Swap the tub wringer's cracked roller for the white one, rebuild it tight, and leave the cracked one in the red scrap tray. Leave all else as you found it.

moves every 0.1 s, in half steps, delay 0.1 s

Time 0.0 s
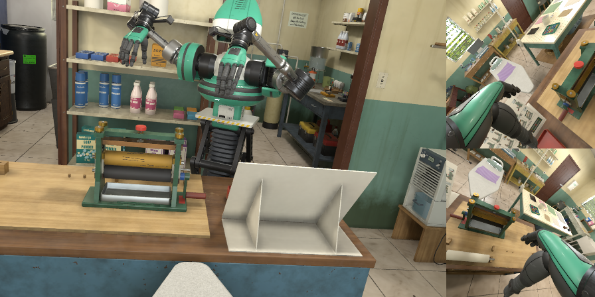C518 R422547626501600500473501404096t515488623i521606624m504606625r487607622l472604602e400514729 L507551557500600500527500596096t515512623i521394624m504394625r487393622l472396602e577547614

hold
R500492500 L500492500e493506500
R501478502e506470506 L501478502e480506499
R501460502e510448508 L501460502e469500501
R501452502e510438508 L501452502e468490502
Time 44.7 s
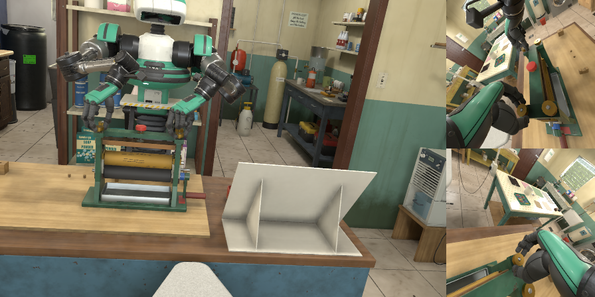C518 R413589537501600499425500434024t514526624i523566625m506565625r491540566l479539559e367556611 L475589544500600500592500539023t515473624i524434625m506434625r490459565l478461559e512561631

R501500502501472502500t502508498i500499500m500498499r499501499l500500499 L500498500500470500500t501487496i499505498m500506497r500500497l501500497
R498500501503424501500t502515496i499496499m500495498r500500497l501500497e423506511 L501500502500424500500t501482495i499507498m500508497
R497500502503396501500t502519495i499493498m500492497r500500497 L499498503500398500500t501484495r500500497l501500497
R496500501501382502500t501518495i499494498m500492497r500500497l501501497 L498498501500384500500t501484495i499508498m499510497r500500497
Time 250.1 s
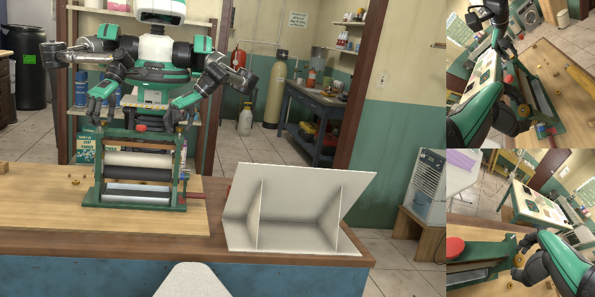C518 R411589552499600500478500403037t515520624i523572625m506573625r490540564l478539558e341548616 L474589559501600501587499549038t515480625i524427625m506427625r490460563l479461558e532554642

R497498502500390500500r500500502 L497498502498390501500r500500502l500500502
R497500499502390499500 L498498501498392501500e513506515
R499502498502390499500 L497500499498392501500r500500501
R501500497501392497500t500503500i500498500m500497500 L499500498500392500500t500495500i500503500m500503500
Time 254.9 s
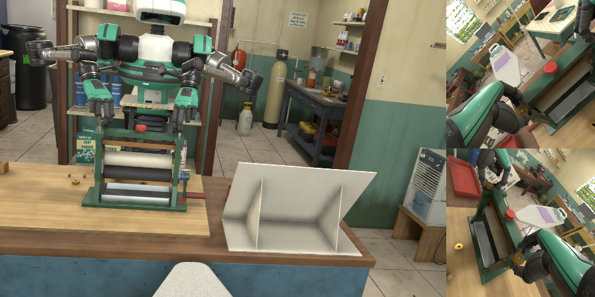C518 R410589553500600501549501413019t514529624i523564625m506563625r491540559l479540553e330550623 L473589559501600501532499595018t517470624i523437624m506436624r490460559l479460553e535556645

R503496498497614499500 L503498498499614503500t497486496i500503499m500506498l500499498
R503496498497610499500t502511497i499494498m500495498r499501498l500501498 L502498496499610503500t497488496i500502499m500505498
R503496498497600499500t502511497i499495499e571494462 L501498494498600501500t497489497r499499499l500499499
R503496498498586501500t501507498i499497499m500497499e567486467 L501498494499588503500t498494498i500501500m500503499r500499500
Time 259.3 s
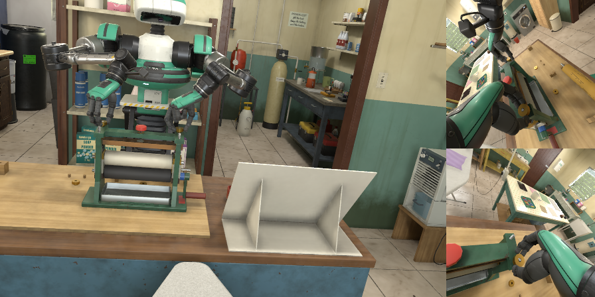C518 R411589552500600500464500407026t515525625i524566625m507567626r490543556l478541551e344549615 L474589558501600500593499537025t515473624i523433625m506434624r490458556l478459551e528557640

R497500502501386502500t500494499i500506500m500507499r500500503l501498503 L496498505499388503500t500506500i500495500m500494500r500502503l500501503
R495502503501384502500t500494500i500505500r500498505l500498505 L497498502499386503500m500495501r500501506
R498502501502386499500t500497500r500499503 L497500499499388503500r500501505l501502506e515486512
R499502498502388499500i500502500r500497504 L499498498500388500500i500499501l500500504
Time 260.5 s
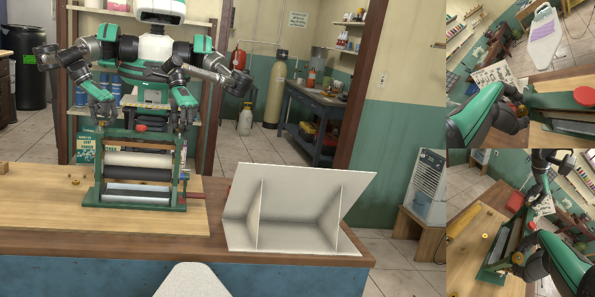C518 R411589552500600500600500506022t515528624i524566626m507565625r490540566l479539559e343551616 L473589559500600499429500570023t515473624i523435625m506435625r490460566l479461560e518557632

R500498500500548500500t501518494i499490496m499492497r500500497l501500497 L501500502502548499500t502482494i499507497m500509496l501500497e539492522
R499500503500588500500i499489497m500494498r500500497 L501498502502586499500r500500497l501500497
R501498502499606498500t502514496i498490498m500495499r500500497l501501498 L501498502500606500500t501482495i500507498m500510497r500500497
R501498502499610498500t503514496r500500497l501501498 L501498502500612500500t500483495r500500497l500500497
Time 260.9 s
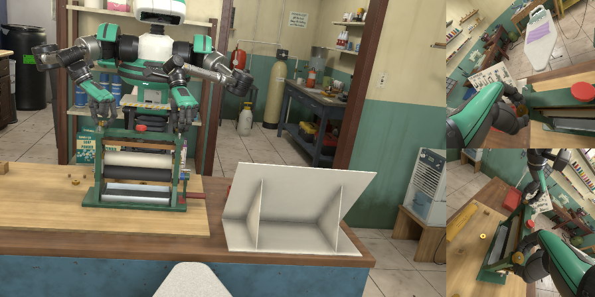C518 R410589552499600500595501469018t513531623i525565625m506563624r490540562l479539556e333551621 L473589559500600500458500591019t516470623i523437624m506436625r490460562l479461556e528556639

R503498501499608498500t504514496r500500497l500500498 L502498499500612500500r500500497
R503498501499610498500t504511498i499493498m500497499l500500498e497500502 L502498499500612500500t499484495r500500497l500500498e538494535
R502498499497612499500t504506499i499495499m500499500r500501497l500500498 L502498499499614503500t499488496i499504499m499507497r500499497l500499498
R502498499497614499500t504505499i499497499m501500500l500501498 L502498499499614503500t498489497i499503499m499506497
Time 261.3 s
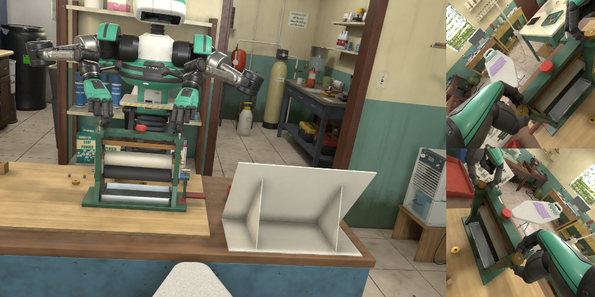C518 R410589552500600501548501412019t513529624i524564626m506563625r490540559l479540553e331551623 L473589559501600501532499595018t516471624i524438624m506436625r490460559l479461554e535556646

R503498498500614500500t504503499m500501500r499502499l500501499 L502498499499614503500t498491498i499502500m500505498l500499498
R503498498500604500500t503502500i499498499m500501500r499501501l500500501e570496460 L501498497499604503500r499499499l500499499
R503496498498592501500t502502500r500500502e569486463 L501498497499592503500t498491498
R502496499498580501500t501502500i500499500r500499500 L501498497499580503500t499496499i500501499m500502499r500499500
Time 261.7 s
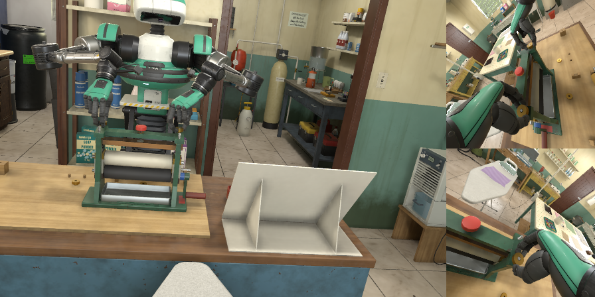C518 R410589552501600500477501403021t514527624i523564626m506564625r490542558l478541553e342550616 L473589559501600500587499549020t516471624i523437625m506436625r490459557l478459552e530556641

R502498499499570503500t500501500i500501501l500500499 L501498497498570501500t500500499i500500499m499500500r501501501l500501501
R502498499501528502500t500500499i500502500m500501500 L499498496500528500500t500501500i500499500m499499500
R502500499501476502500t501499500i500503500m500502500r500500499e480490506 L498498497500478500500t499502500i500498500m500498500
R498500501501428502500t501499500i500503500m500502500 L500498500500430500500t499502500i500498500m500497500
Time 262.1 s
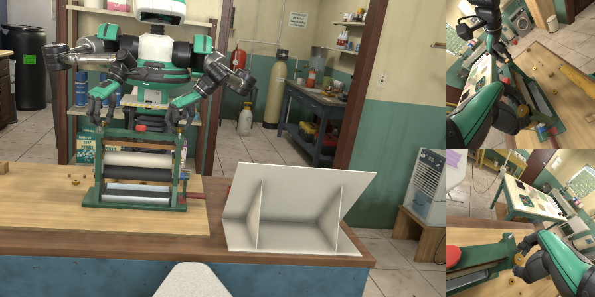C518 R411589552501600500451500413025t513525624i523566626m506565625r490541558l478540552e347549614 L474589559500600500597500524024t518474624i524435625m506435625r491459558l478460552e526556638

R497498502501398502500t501497500i500505500m500504500 L499498503500400500500t499504500i500496500m500495500e558498550
R497498502501386502500t501494499i500507499m500507500r500500503l501499502 L498498504501386502500t499505500i500493500m500494500r500501502l501501502
R497500502501384502500t501496500r500499504l501499505 L497498502499386503500r499499505l501501505e527504530
R498502501500386500500i500503500 L497500499499388503500t499502500m501497500r499499505
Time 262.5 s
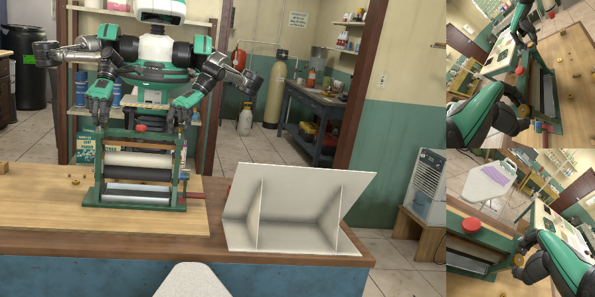C518 R411589552500600501511501401035t514521624i523572625m506571625r490541559l479540553e333549621 L474589559501600500565499576034t516478624i524429625m506429625r491460559l479461554e535556646

R498500497500388500500r500500502l500500503 L499500498500390500500t499501500r500500504l500500503
R498500497500390500500t501506500i500496500m500496500r500500505l500500503 L499500498500390500500t499495500i500503500m500505500r500501504l500500503
R499500498500390500500i500495500 L499500498500390500500m500505500
R501500497501394497500t500505500i500495500m500496500 L500500500500394500500i500503500m500505500
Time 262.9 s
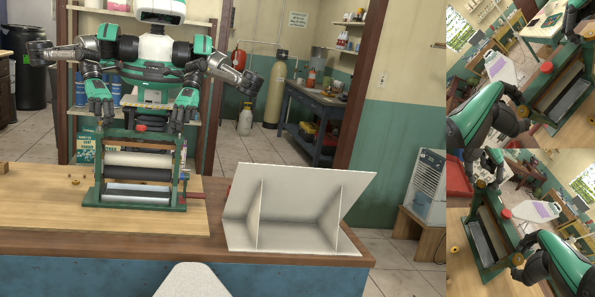C518 R410589552498600500582501443030t515524624i523570625m506570625r490540565l479539559e331550623 L473589559499600500486500599030t515475624i524430625m506431625r490460566l479461559e531558642

R502500499501404497500t500504500i500495500m500496500 L500500500502404499500t500496500i500503500m500504500
R500500500502416499500t500504500i500495500m500496500 L500500500503416498500i500503500
R501500502501426502500i500498500m500499500 L500500500503424498500t500497500i500503500m500502500
R501500502501450502500t501509498i500495499m500497499r500501498l500500498 L501500502502448499500t500501500i500503501m500501500
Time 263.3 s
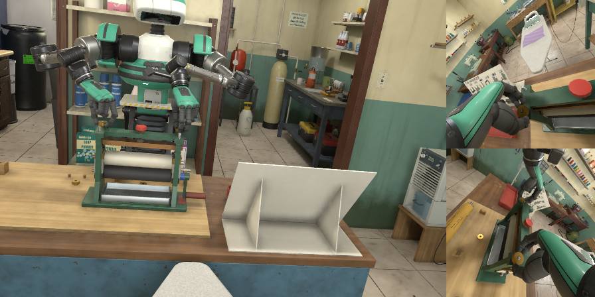C518 R410589552500600500600500500023t516528625i524566626m506566625r490540566l479539559e341552617 L473589559499600499433500574025t514474624i524433625m506435625r490460566l479461560e519559634

R502498499500498500500t501516494i499492497m500493497r500500497 L498500501502498499500t501497499i500499500m500501499e498494497
R502498499500550500500t501518494i499492497r500500497l501500497e459496521 L501502502502548499500t502489497i499502499m500505498r500499498l500499498e538492520
R500498500499588498500t500519494i499491497m500492497r500500497 L501500502502586499500t502482495i499505498m500508497r500500497l501500497
R500496500499606498500r500500497l501501498 L501500502502604499500i499506498m500508497r500500497l501500497
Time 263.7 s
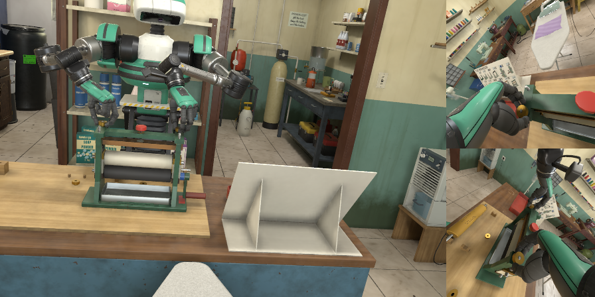C518 R410589552499600500598501479019t516530624i524565625m506565624r490540563l479539556e336552619 L473589559500600500450500586021t516472624i523435624m506435625r490460564l479461558e524558636

R502496499499610498500r500500497l501501498 L502500499500610500500t500482495i499506499m500509497r500500497l501499497
R503496498499608498500t501517495i498491498m499491497r500500497l500500498 L502500499500612500500r500500497l501500498
R502496499499610498500t502517495i498492498l500500498e495500503 L502500499498612501500m499510497r500500497l500500498e538494535
R501496497499612498500t502516496i498494499m500493498r500501497l500500498 L502500499499612503500r500500497l500500498
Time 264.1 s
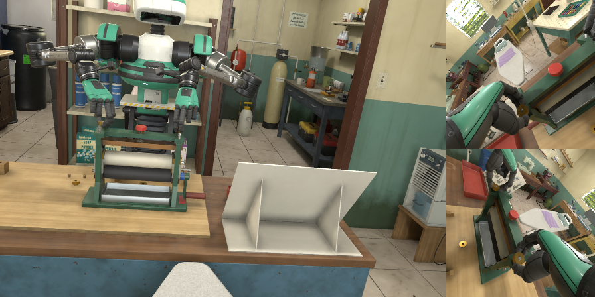C518 R411590553499600501565501424019t515530624i524564625m506564625r490540560l479540554e330550623 L473589559501600500514500599020t516471624i523436625m506436625r490460561l479461555e534558645

R501496497499614498500t502513496m500494498l500501498 L501500497501614502500t499483495m500509497l500500498
R502496496497614499500t502511497i499495499m500495498 L501500497501614502500t498485496m500508497r500499497l500499498
R501496497498606501500t501508498i500497499m500497499r499501499l500501499e568498461 L501500497499604503500t498486496i500504498m500507497
R501496497500594500500t501506498i500498499m500498499e569486463 L501500497499592503500t498488497i500503499m500506498
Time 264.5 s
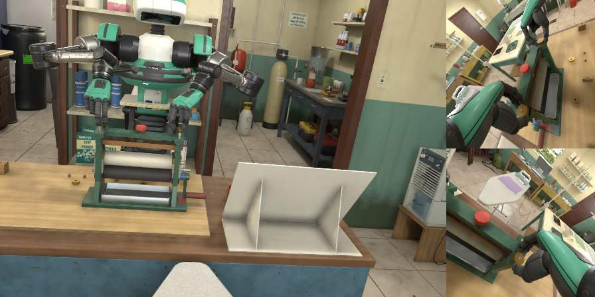C518 R411590553501600500493500400020t515529624i523564625m506565625r490541557l478541552e339551618 L473589559501600500579499562020t516471624i523436625m506436625r490459558l479460552e532558643

R501496497500580500500t501503500i500499500m500499500r500501500 L499500496498580501500t499495499i500501500m500502499r500500501
R499498498501570502500t501501500i500501500m500500499r501499500l500499500 L498500497500572500500t500501500i499500500m500499500r500501501l500501501
R500498500501548502500t501500500i500502500m500501500 L499500498501548502500i499499500
R500500500t501499500i500503500m500502500 L497498499503524501500t499502500i500499500m500498500
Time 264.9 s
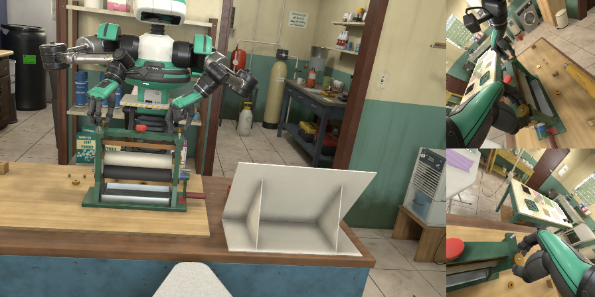C518 R411589552501600499444500417023t514527625i524564625m506566625r491541557l478541551e350550613 L473589559500600499599500514022t517473624i523434625m506436625r490460558l479460552e523556636

R498500501501506502500t501499499i499503500m500502500 Lt499502500i500498500m500497500
Rt501496499i500505500m500504500r500500501l500500501 Lt499504500i500496500m500494500r500500501
Rt501494499i500506500m500506500r500499502l500500503 Lt499506499i500494500m500493500r500500502l500500502
Rt500495500r499501505l501499503 L500500500t499504500r500499504
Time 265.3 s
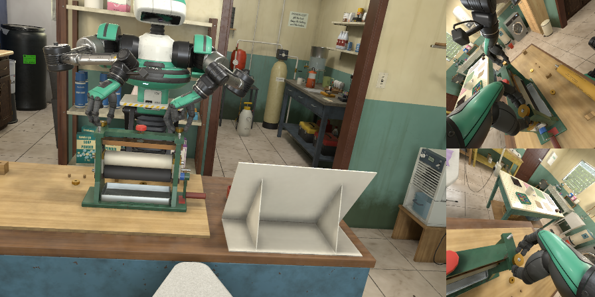C518 R411589552500600499439500421032t515523624i523570625m506570625r491540558l478540553e351550613 L473589559500600500600500509032t516477624i523430625m506430625r491460559l478461553e522556635

Rr499500504l501499506 Li501498500m501497500r500500504l500500504
R500502500l501499504 Lr500501503
Rr500500502l500500504 Lr500500502l500500503
Rt500501500r500500502 Li500499500r500500502
